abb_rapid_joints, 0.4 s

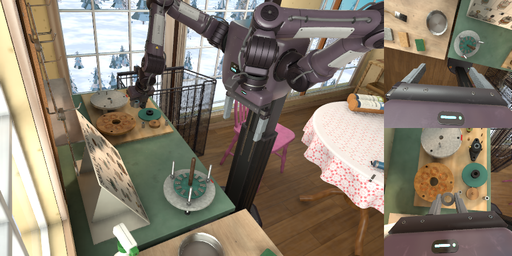R joints 120 28 -144 108 -75 4 69, 448 -319 187, 0 -50 -87, -100 1 0, 31. L joints -16 139 33 110 -78 47 137, 428 287 431, 0 0 -100, 0 -100 0, 110. Torso joints 858. Base. Camera 940 674 836, -53 -62 -57, -80 59 11
T_ROB_R: MoveAbsJ [120.1,28.2,-144.0,108.4,-74.6,3.8,68.9], vmax, fine, tool0;
T_ROB_R: g_MoveTo 31.1;
T_ROB_L: MoveAbsJ [-15.5,139.3,33.2,110.3,-78.0,46.6,137.2], vmax, fine, tool0;
T_ROB_L: g_MoveTo 110.0;
Set_torso [858.1];
Set_base [0.0,0.0,0.0];

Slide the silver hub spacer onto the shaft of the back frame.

T_ROB_R: MoveAbsJ [120.3,28.6,-144.2,108.7,-74.4,3.6,68.7], vmax, fine, tool0;
T_ROB_R: g_MoveTo 0.0;
T_ROB_L: MoveAbsJ [-15.4,139.5,33.5,110.6,-78.1,46.7,137.7], vmax, fine, tool0;
Set_base [20.7,38.9,0.2];
